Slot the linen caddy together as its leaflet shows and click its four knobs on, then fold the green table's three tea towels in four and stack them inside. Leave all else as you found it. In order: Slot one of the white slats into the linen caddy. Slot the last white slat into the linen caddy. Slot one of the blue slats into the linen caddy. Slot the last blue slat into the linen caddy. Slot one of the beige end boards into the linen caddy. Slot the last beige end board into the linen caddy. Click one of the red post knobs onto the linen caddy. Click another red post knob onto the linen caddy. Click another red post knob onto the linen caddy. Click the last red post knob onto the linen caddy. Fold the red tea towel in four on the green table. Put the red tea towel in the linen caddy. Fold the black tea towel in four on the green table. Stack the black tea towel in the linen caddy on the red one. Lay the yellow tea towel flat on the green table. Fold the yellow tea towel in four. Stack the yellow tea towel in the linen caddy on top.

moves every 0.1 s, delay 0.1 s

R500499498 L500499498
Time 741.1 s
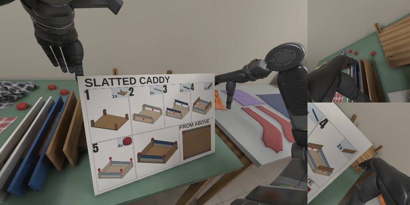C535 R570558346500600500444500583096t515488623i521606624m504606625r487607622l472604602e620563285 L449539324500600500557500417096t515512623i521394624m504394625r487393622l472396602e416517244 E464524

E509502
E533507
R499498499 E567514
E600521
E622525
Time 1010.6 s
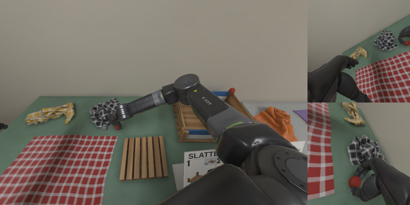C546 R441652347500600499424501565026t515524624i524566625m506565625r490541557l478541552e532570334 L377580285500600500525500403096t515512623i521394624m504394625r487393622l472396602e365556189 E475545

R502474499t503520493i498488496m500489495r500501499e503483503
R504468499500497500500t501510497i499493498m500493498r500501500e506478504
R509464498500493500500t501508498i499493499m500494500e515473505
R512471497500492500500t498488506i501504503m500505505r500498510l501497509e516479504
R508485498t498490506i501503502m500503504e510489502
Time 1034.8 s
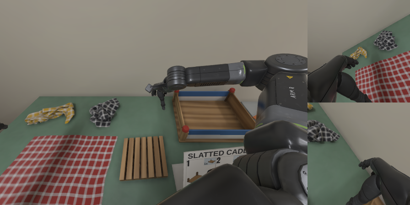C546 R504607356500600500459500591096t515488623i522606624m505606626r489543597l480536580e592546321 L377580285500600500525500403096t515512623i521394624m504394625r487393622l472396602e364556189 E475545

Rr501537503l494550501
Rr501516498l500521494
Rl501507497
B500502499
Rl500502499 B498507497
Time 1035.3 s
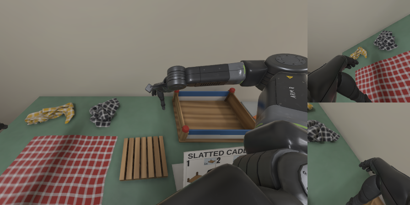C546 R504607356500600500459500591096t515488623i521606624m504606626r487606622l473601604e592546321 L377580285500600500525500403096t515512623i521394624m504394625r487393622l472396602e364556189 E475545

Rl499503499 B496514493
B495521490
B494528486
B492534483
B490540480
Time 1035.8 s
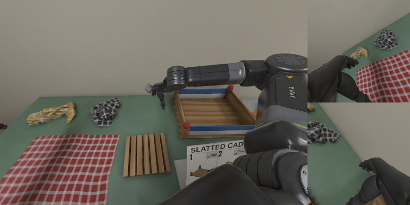C546 R504607356500600500459500591096t515488623i521606624m504606626r487607622l472603603e591546321 L377579285499600500525500403096t515512623i521394624m504394625r487393622l472396602e363556188 E475545

B490545478
B489550476
B488554474
B487558472
B487561470
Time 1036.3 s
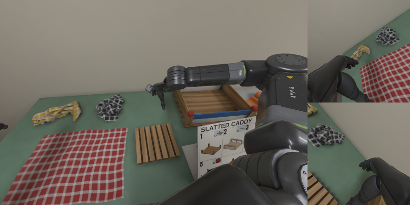C546 R504607356500600500459500591096t515488623i521606624m504606626r487607622l472603603e590546318 L377580285500600500525500403096t515512623i521394624m504394625r487393622l472396602e360556188 E475545

R499499499 B486562469
B486564469
B486565468
B486565468
B486564469
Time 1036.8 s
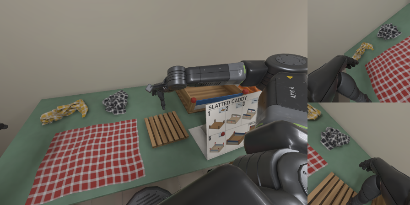C546 R504607357500600500459500591096t515488623i521606624m504606626r487607622l472603603e592546321 L377580285500600500525500403096t515512623i521394624m504394625r487393622l472396602e364556189 E475545

B486562470
B487560471
B487556473
B488552475
B489548476
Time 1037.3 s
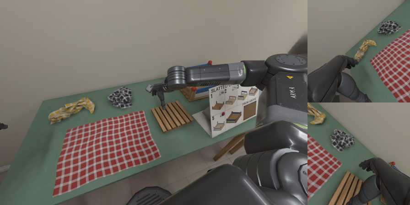C546 R504607357500600500459500591096t515488623i521606624m504606626r487607622l472603603e593546322 L377580285500600500525501403096t515512623i521394624m504394625r487393622l472396602e365556189 E475545

B491541479
B492536482
B493530486
B494524488
B496517491
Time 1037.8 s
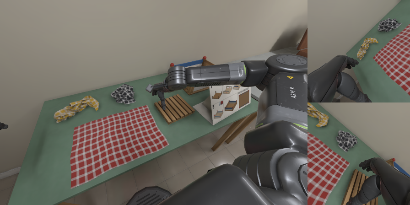C546 R505607357500600500459500591096t515488623i521606624m504606626r487607622l472603603e593546321 L378580285500600500525500403096t515512623i521394624m504394625r487393622l472396602e365556190 E475545

B498510495
hold
hold
hold
hold
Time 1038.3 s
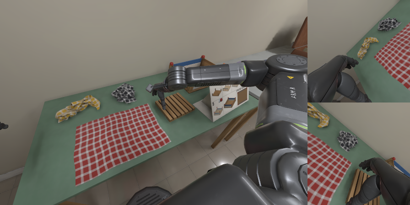C546 R505607357500600500459500591096t515488623i521606624m504606626r487607622l472603603e593546321 L378580285500600500525500403096t515512623i521394624m504394625r487393622l472396602e364556189 E475545

hold
hold
hold
hold
hold
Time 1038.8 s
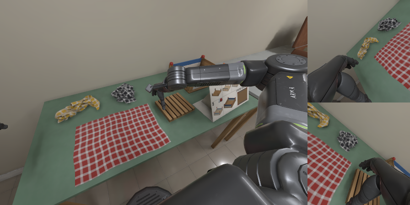C546 R504607357500600500459500591096t515488623i521606624m504606626r487607622l472603603e592546321 L377580285500600500525500403096t515512623i521394624m504394625r487393622l472396602e364556189 E475545

E502501
E517504
E544509
E573515
E588517
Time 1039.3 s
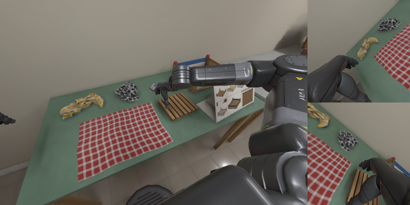C547 R513607356500600500465500594096t515488623i521606624m504606626r487607622l472603603e598546315 L381579292500600500519500402096t515512623i521394624m504394625r487393622l472396602e362556197 E479546

E581516
E554511
hold
hold
hold
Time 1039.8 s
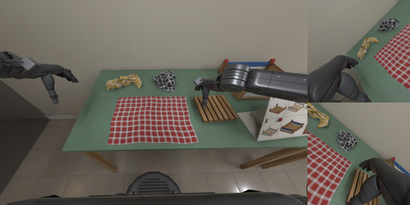C551 R557605343500600500500500600096t515488623i521606624m504606626r487607622l472603603e623544274 L412578330500600500483500401096t515512623i521394624m504394625r487393622l472396602e360554248 E499550

hold
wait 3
R500502500t500508501i500494501m500497499r500497500l500497502 L503502501t500497501i500503501m500503500r500503500l500502501
R499504501t500514501i500488501m500491499r500491500l500492504 L506506504t500492501i500508501m500509500r500509500l500506503
R498508502t500516501i500486501m500488500r500489500l500490505 L510511507500499500500t500488501i500511501m500512500r500512500l500508504
R497510503t500513500i500488500m500487500r500489500l500491504 L512514509t500488500i500512500m500512500r500512500
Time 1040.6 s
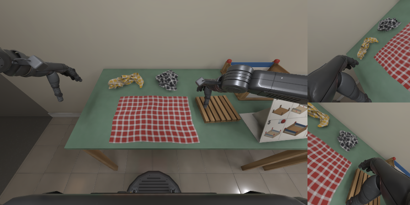C551 R558605342500600500501500600096t515492624i521602625m504604625r487605622l472601604e623545273 L414578331500600500482500402096t515511624i521396625m504395625r488395622l472397603e361554250 E500550

R497513503t500513500i500489500m499487500r500489500l501491503 L514517510500498500500t500489500i500511500m500512500r500512500l500504502
R496514504t500513500i500489500m499488500r500489500l501489501 L515519511t500488500i500511500m500512500r500512500l501507503
R496514503t500508500i500489500m500488500r500489500l500488500 L515521511500498500500t500486500i500512500m500512500r500512500l501512503
R497514503t500505500i500495500m500494500r500489500l500497500 L514521511t500494500i500506500m500507500r500507500
R497514502i500496500m500495500r500495500l500497500 L513521510500498500500t500491500i500504500m500502500r500505500l500510500
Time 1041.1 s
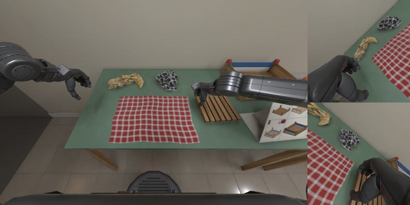C551 R556612344500600500501500600054t515514624i521582626m504584625r487587622l473584610e621547277 L420588336500600500484500401062t515492624i521415626m504415625r488415622l472407608e363559258 E500550

R497514502t500502500m500499500r500495500 L513522509t500501500i500502500m500502500r500502500l499500500
R497514502t501512498i500492499m500497499 L513522509501498500500t500497500i500504500m500504500r500503500l500504500
R497514502t500501500i500499500m500499500 L513522508501498500500t500492498i500506499m500504499l500503500
R498515501t500498500i500501500m500498500e496505506 L512523508t501477495i500513498m500507498
R498515501m500499501e496504506 L512524507500498500500t500499500i500501500m500501500
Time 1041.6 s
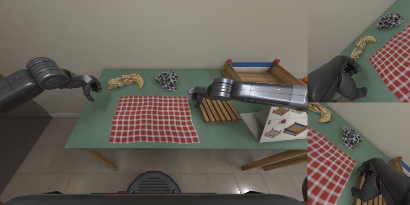C551 R554621346500600500501500600037t516523623i521573625m504577625r487577622l473579609e619551280 L428601342500600500488500401045t515483624i521424625m504423625r488422622l473420609e366564265 E500550

R498514501e496504506 L511524506t500507502i500496501
R498515500 L511524506500498500500e507510510
R498514500 L510524505500498500500
R498514499 L509524504501498500500t500502500
R499515499 L509526503501498500500
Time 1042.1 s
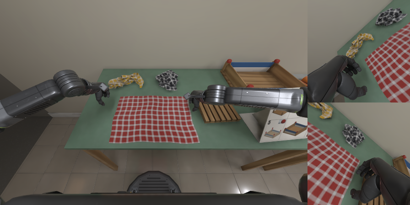C551 R553629347500600500501500600044t515517624i521576625m504576625r487577622l473579609e617553283 L434614346500600500491500400043t515482625i521424626m504424625r488423622l473421609e370570271 E500550

R499515499 L508526502500498500500
R499515499 L508526501500498500500
R498514499 L507526501
R498514499 L506526500500498500500
R499515499 L505527499
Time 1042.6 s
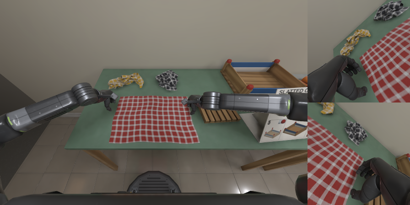C551 R552638347500600500501500600044t515517624i521576625m504576625r487577622l473579609e615558284 L438629348500600500494500400044t515483625i521424626m504424625r488423622l473421609e374578273 E500550

R499515499 L505527499501499500500
R499514499 L504526499501498500500
R500513499 L504525499e506510502
R500512499 L503521499500499500500
R500510499 L502517499
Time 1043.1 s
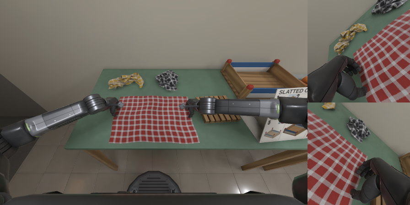C551 R552646347500600500501500600044t515517624i521576625m504576625r487577622l473579609e613562286 L440643348500600500498500400044t515483625i521424626m504424625r488423622l473421609e377584274 E500550

R500506499 L501512499500499500500
L500506499
R499500499
hold
R500499499
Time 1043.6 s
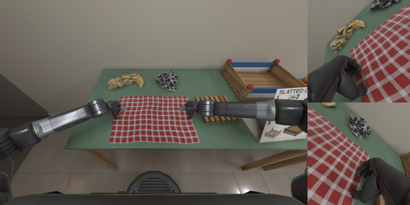C551 R552649347500600500501500600044t515517624i521576625m504576625r487577622l473579609e613564286 L441649348500600500499500400044t515483625i521424626m504424625r488423622l473421609e379587274 E500550

hold
hold
hold
hold
L500498499
R500499498
L500498499
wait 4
R500501499 L500500499
